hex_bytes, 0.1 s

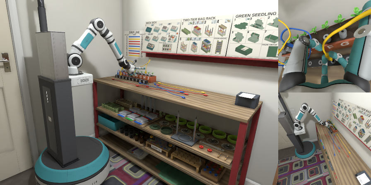R -37 305 1889, 45 48 75, -13 87 -48, 22, tips 0 -19 132, 113 -37 129, 11 16 133, -11 16 133, -113 -36 129. Base. Camera 1173, 1 27 96, 100 -2 0

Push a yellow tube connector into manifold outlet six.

80483682280680583BF3B800800800800800800800800800800800800800800800800800800
